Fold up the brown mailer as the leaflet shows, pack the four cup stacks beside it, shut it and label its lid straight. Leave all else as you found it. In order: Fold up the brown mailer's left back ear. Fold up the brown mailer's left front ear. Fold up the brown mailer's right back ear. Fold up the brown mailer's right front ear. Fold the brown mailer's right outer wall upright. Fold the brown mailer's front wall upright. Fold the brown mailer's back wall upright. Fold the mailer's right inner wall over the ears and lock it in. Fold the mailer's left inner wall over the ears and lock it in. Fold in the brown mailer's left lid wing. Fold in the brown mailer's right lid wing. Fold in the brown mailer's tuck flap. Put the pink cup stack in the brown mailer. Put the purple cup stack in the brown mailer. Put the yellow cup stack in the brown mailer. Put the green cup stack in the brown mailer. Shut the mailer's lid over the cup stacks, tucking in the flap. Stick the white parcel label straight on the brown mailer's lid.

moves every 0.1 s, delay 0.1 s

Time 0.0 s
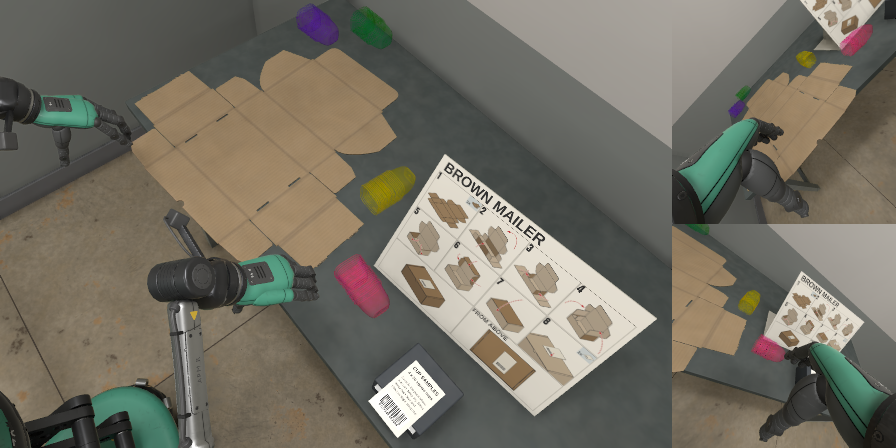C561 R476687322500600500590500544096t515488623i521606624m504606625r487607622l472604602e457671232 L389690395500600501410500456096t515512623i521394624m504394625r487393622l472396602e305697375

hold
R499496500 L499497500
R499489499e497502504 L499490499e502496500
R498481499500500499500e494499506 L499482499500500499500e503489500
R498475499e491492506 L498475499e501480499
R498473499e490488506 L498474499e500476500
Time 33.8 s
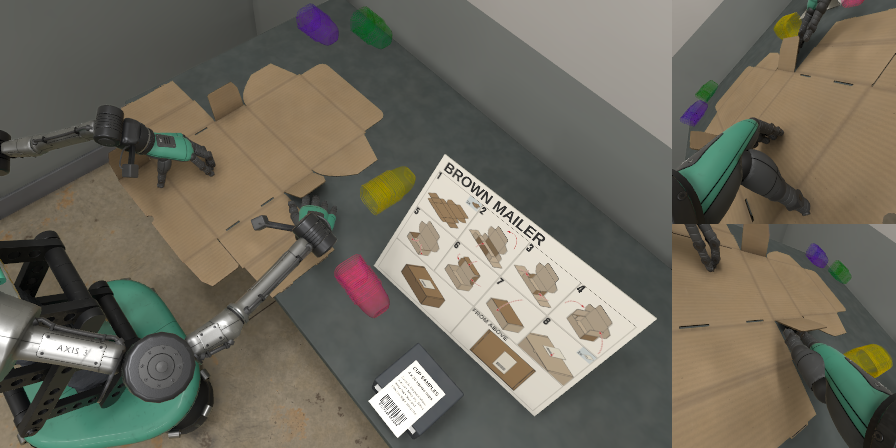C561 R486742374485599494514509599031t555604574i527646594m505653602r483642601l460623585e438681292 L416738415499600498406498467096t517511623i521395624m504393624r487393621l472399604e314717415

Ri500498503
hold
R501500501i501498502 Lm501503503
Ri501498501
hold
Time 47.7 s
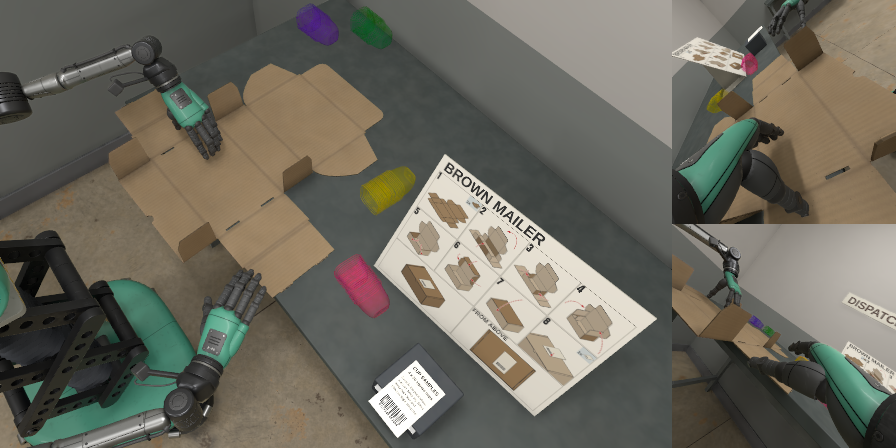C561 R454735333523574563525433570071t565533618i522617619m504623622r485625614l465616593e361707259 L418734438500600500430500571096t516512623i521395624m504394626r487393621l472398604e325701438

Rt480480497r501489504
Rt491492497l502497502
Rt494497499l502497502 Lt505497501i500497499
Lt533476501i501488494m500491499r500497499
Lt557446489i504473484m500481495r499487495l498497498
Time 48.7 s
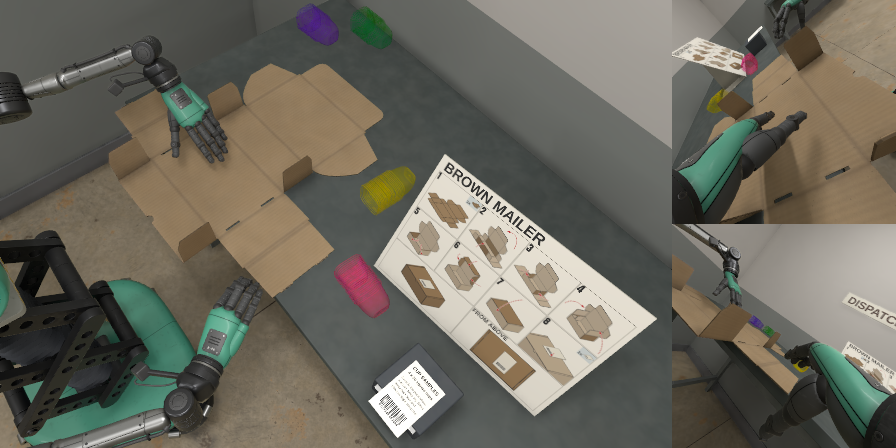C561 R454735333523574563525433570096t515488623i521606624m504607625r487607622l472604602e361707259 L418734438500600501430500571041t572411583i526360601m504351608r484362605l464385594e325701438

Rl500501500 Lt492494497i501496495l498496495
L500504500
L499512500
L499519500
L500521500t501500500i500501500
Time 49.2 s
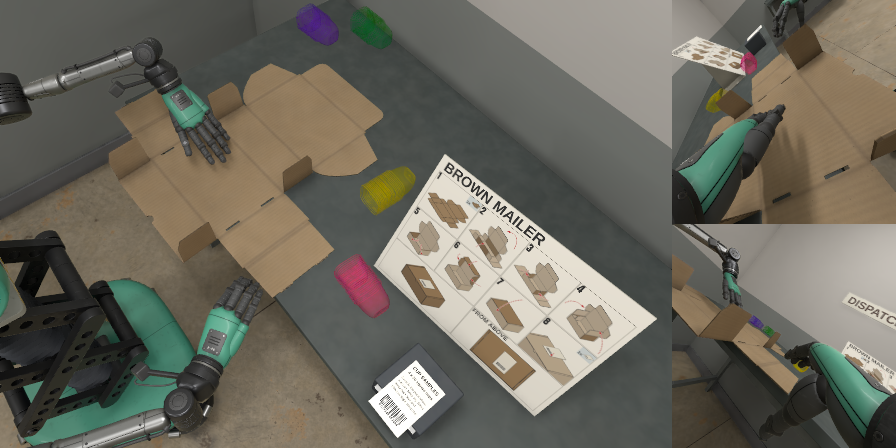C561 R454735333523574563525433570096t515488623i521606624m504607625r487607622l472604602e361707259 L418736438500600500430500571029t557396574i527359600m504347602r482355598l461381590e325701437

L500521499
L500520499
L499519500t499500500i501495494
L499519500500500500500t498499500
R500500500 L498517499i500496495m500502502
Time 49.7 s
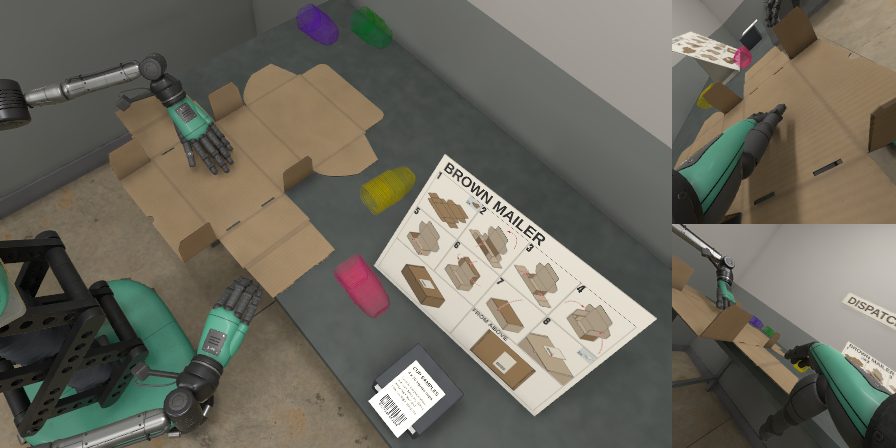C561 R454735333523574563525433570096t515488623i521606624m504607625r487607622l472604602e361707259 L418746438501600500430501571030t558397574i527360601m504345600r482355598l461381590e324703435

L499512499t499500500i500502502
Li501500499
Li500503502m501504505
L499508499t499500500i500503502m500504506r500502503
Lt499499500i501500498m500505506r500503503
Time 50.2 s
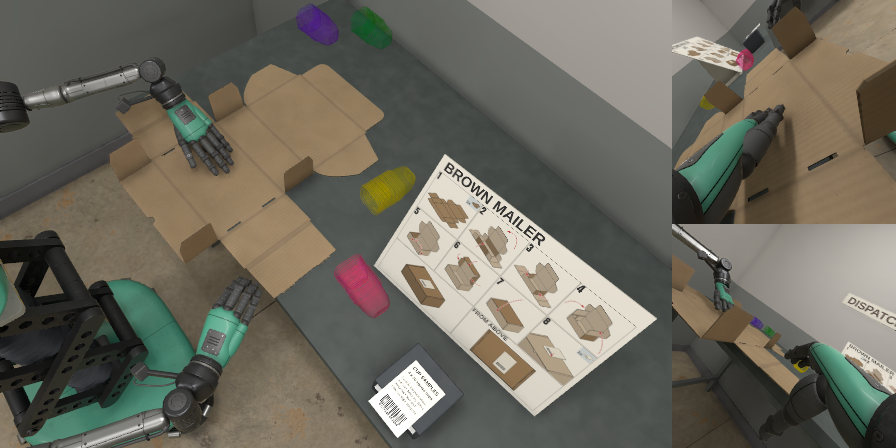C561 R453734333523574563525433570096t515488623i521606624m504607625r487607622l472604602e361707259 L418748438504600497430505571033t556397574i527356597m504343596r482354596l461381590e323704434

Li501500498m501507508r500502502
R501511498503503499500 Li501500497m501507509r500501501
R502531493508508497500 L499510499i500502500m501508509r500503503
R502544494512512495500e483516531 L499511499t501500500i501500498m500509510
R503547499514513494500e491515530 Li500500498m500512513r500504504
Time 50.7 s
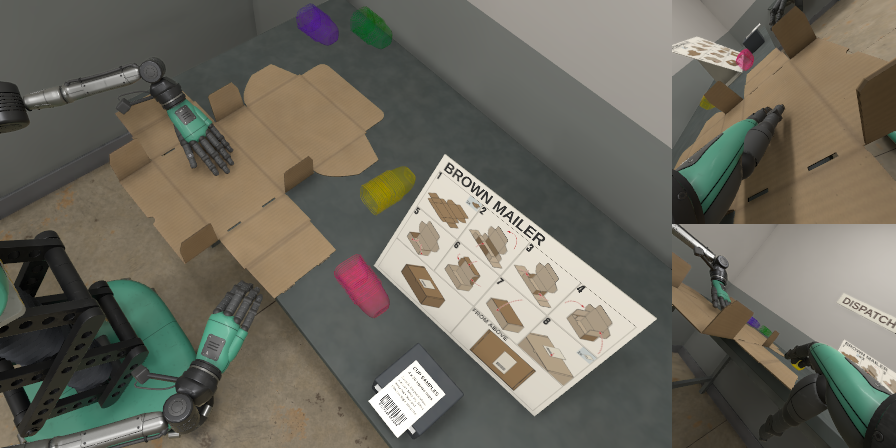C561 R454740331527571565527429565096t515488623i521606624m504607625r487607622l472605602e358710264 L418748438504600497430505571033t556396574i527355594m505342596r482353595l461381590e323704434

R505544505513512494500e499516532 L499511499m500510512r500504505
R507539511511511494500e505517538 Lt498499500r500504504
R509525514508507495500 L498511499t499500500i500500501m500511513r500504505l499497497
R513507514504502497500 L498512499i500498499m500513514r500505506
R515490510500496499500 Lt501500500i500499500m500513515r500504505
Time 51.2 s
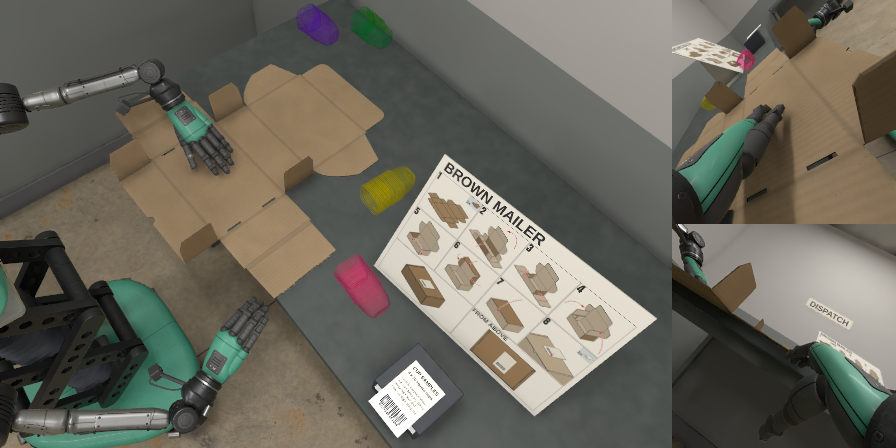C561 R457759334547551572529414542096t515488623i521606624m504607625r487607622l472605602e358718281 L419749438506600497430506571033t556396574i527355592m505342596r482354595l461380589e323705434

R514477506499492500500 Lt501500500i500502505m500514516r500506507l500498497
R514471507500490500500 L499512499i500502504m500515516l500498497
R518470513500489500500 Lt499500500i500503505m500516517r500507507l500497496
R518471517498487501500 Lt501500500i500501502m501517518r501506507l500498497
R514470518496485502500 Lt499500500i500502502m501518518r501506506
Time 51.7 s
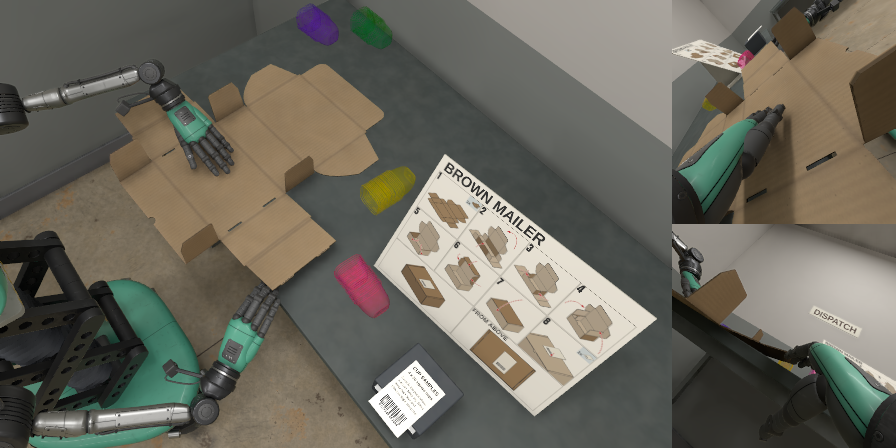C561 R464748339538550578522413545096t515488623i521606624m504605625r488606622l472605602e367718278 L419749438507600496430507571032t556396574i527355595m503343597r481355597l460379587e323705434

R510469518495484502500 L496514500504501508500m502519518
R506468518493483501500 Li501501501m503519519r503506506l499497496
R504467518492482501500 Li501503503m504520519l499497496
R504466518492481502500 Lr504506507
R503468520493481501500 Li501504504m505521520
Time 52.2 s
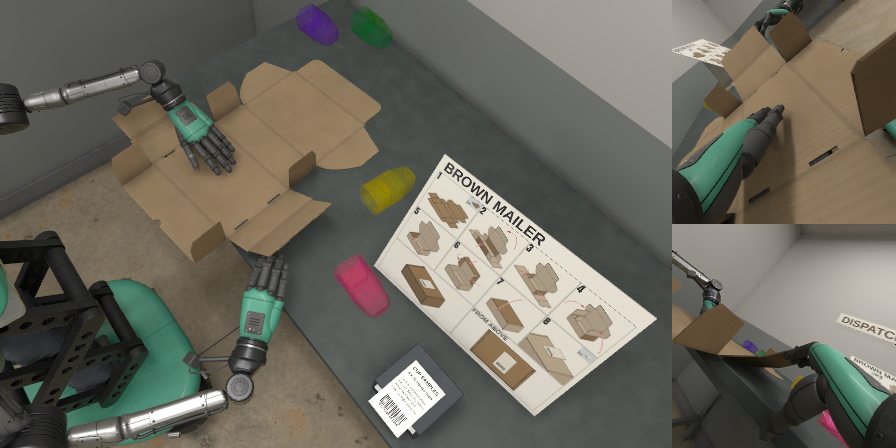C561 R468732348514558580509419558096t515488623i521605624m504606625r488607622l472605602e385713269 L420749438507600496429508570032t555396574i526355595m502343598r481355597l460378586e323705434

R501471522493481500500i501502499 Lm505522520l500499498
R498474525493482500500 Lm505523521
R497475527493482500500i501503499 Li501504504m505523521r504505506
R495478530493481499500 Li500504504m505523521r504505506l499497496
R494481533493481498500 Li500504504m506524521l499497496
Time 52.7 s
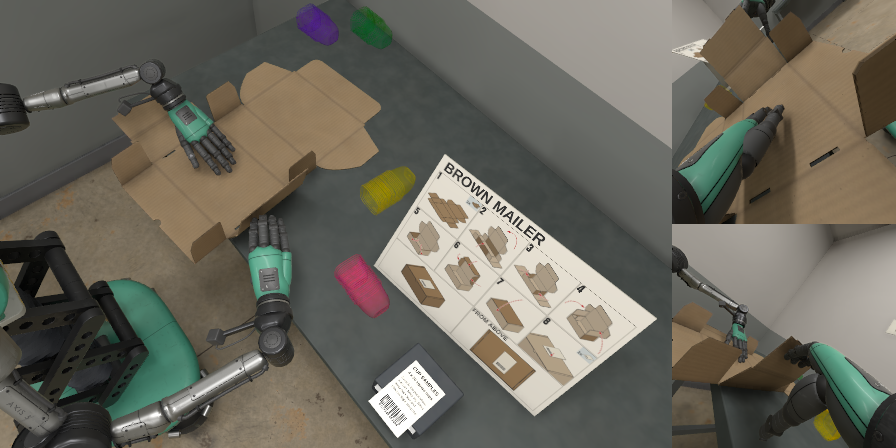C561 R466718359487569571488427568096t515488623i521605624m504606625r487607622l472605602e406705270 L420748438507600496429508570031t555396574i527356596m503344599r481356598l461379587e323705434

R491484535492483497500i500500499 Li500503503m506525522r504504505
R488487536491485496500i500498500 Ll500499498
R485490536490487495500i500497501 Li500502503m505526522r504503503
R482492535489489494500i500495502e520489522 Lm505526522r504504504
R482497534488490493500i499493502e518489522 Lm505527522l499497497
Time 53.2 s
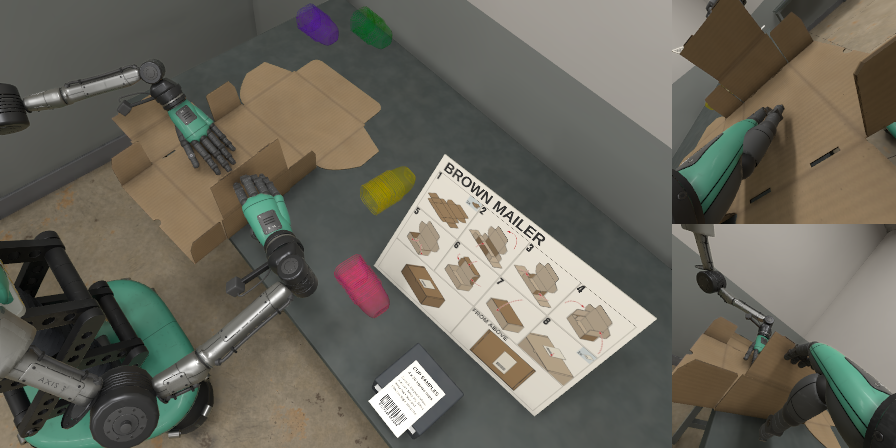C561 R460711376472580553463440571096t515488623i521604624m504606625r487607622l472605602e423699283 L420748438507600496429508570030t555396574i528357597m504345600r482356599l461378587e323705434

R483503532487490492500e516490527 Li499503504
R484509532487491492500i499497501e512492529 Lm505527522l499498498
R483513532488493491500i500506499 L493515500i499502503r503503502
R482518530488495490500i501508498 Li499502502m506527522r503502501
R482521527487497489500i501507498 Lr503502500l500501501
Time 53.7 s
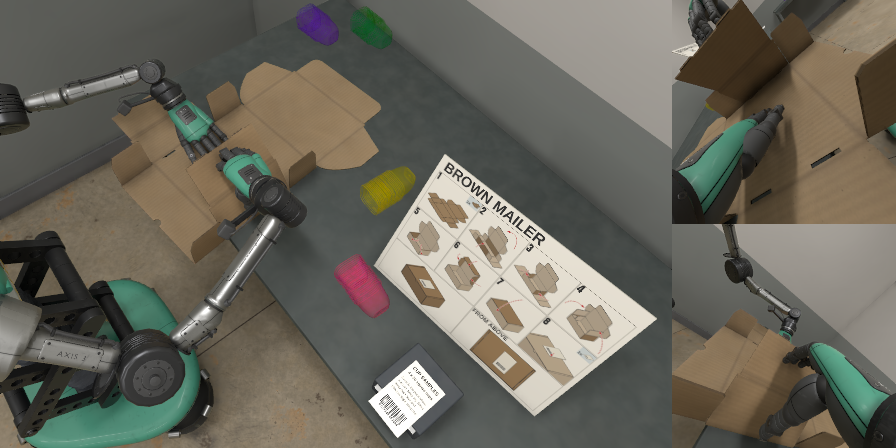C561 R451714391478593529444464575096t515488623i520598626m504606625r487607622l472605602e430694297 L420748438508600496429509570029t555396574i527358598m504346601r483357600l460376584e323705434

R483525525485498488500 Li499501501r503501499
R483527524485499488500 Lr503501498
R487522518488500490500 Li499501501l500501500
R494512509 L494515500i499501501m506529523r501499497
Rm500501501 Li499502501r500497496l500501500
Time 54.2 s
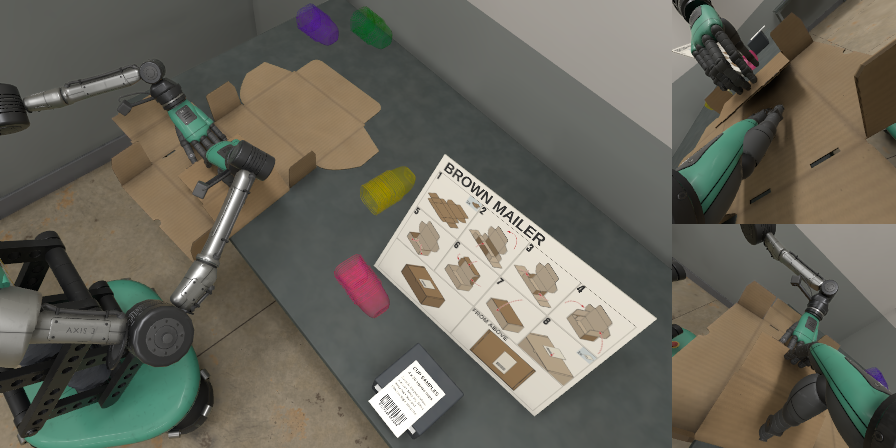C561 R443726403496600504437494578096t515488623i521605624m504606625r487607622l472605602e431693309 L420748438507600495429508570030t555396574i527357597m504345600r485357597l460379588e323705434

R501501500 Lr499499500l500497496
Lm507530524r498498500
Lr498499501
Li500501501r498500502
R504494495502502502500 Lm508531524r499501502l499497496
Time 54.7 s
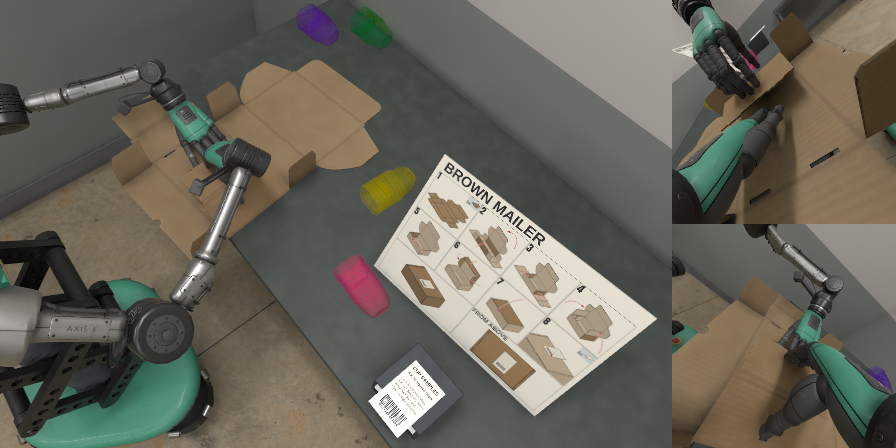C561 R443726403497600503438496578096t515488623i521605624m504606626r487607622l472605602e431693310 L420748438507600495429508570030t555396574i526357597m503345600r483354595l461380589e323705434

R509481484508506506500
R514473473512509509500m500499500
R516472467513510509500 Li500501502
R516476463513511509500m500498499
R515482460513512508500
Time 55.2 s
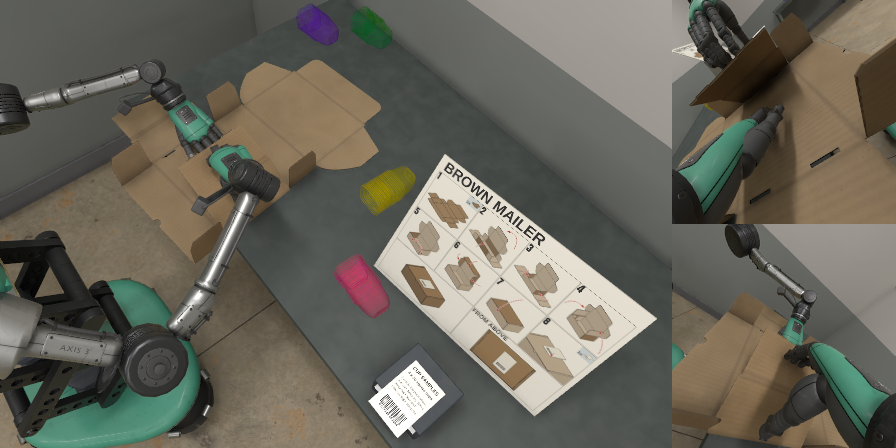C561 R447717394489597519447478582096t515488623i521605624m504607626r487607622l472605602e430694296 L420748438507600495429508570030t555396574i527357597m503345600r482355597l461380588e323705434

R515487456512514507500 Lm508531524
R515491454512515506500m500501500
R514497453511515505500
R514505451510516504500 Lm509531524
R511510451509517503500
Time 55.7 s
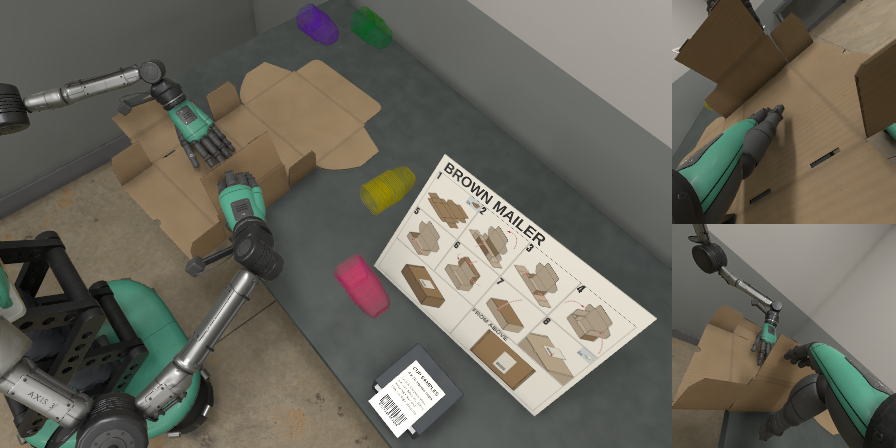C561 R454710372486589544472454584096t515488623i521605624m504606625r487607622l472605602e419695269 L420748438507600495429508570030t555396574i527357597m504345600r482355597l461379588e323705434

R504512452508516502500
R491511454506515502500
R477509457504514501500
R468511466506510501500
R468516478510505501500
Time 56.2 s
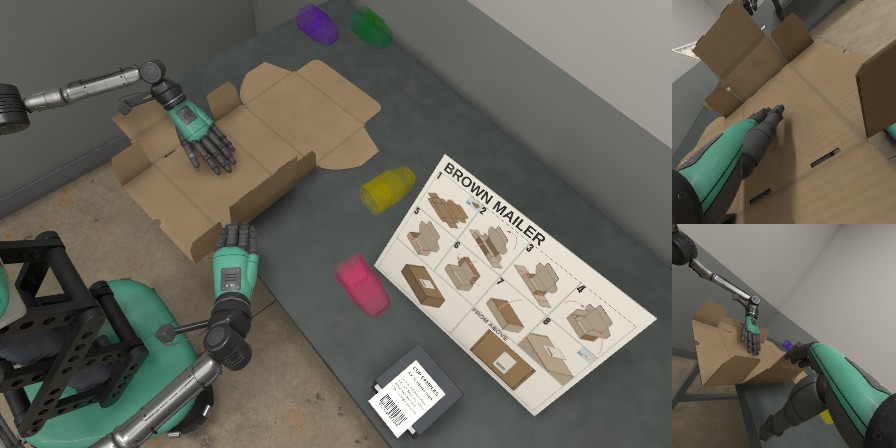C561 R452714348497581558497442581096t515488623i521605624m504607625r487607622l472605602e392698251 L420748438507600495429508570030t555396574i527357597m504345600r482355597l461379588e323705434

R471522490514501501500 Li499501501
R474525498517498501500
R475525503518497501500e469516522
R474524508517497500500e474514522
R470519515514498500500e475511521
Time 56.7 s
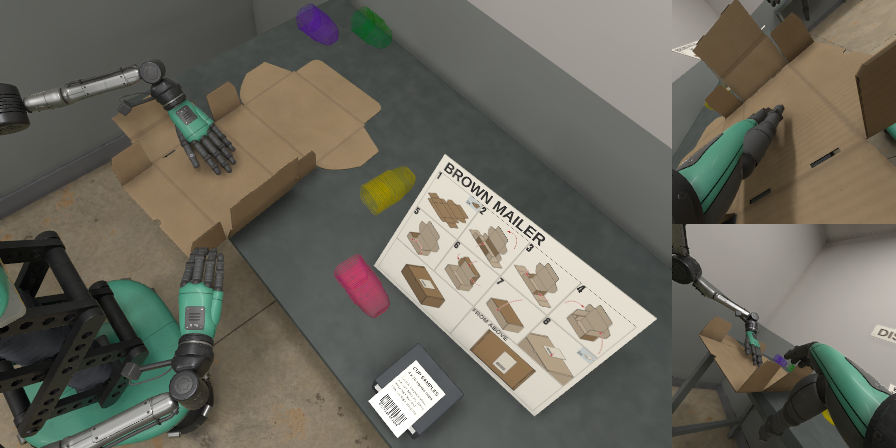C561 R437724344498563577499423563096t515488623i521605624m504607625r487607622l472605602e366706257 L420748438507600495429508570030t555396574i527357597m504345600r482355597l461379588e323705434

R467511526510500501500e473507518 Ll500501501
R464504534507502501500e475500510 Ll500498497
R463501539505503500500e479495502
R462501540504503500500e484494498
R462501540504503500500e488495498
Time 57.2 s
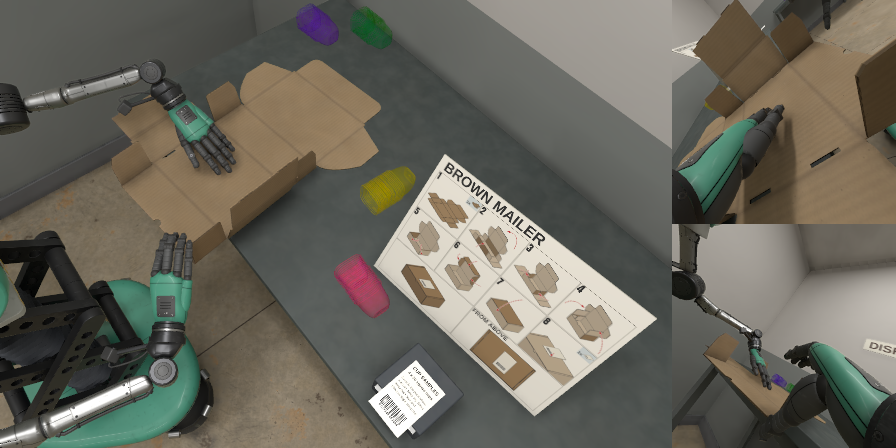C561 R419729358499548588500412548096t515488623i521605624m504607625r487607622l472605602e353709264 L420748438507600495429508570030t555396574i527357597m504345600r482355597l461380589e323705434

R465507539504503500500e494498501 Li499500501
R469519537505504500500e499503506
R478521528504504500500e501506509 Ll499498497
R490513514e501504505
hold
